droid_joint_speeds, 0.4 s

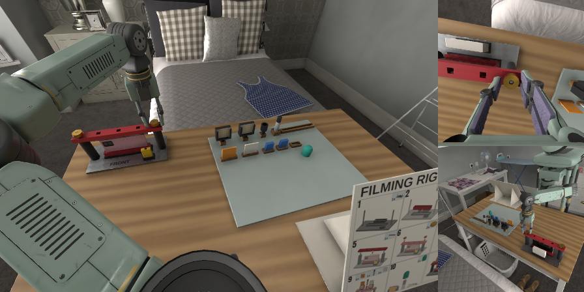R joints -55 112 87 84 69 95 -40, 770 104 149, 0 0 -100, 17 -99 0, 37. Torso joints 600. Base. Head -12 46. Camera 235 -16 531, 68 -14 -72, -20 -98 0

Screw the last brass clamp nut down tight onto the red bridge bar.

[-0.01, -0.02, -0.02, 0.01, 0.02, 0.01, 0.17, 1.00, 0.000, 0.000, 0.000, 0.000, 0.00, 0.00]
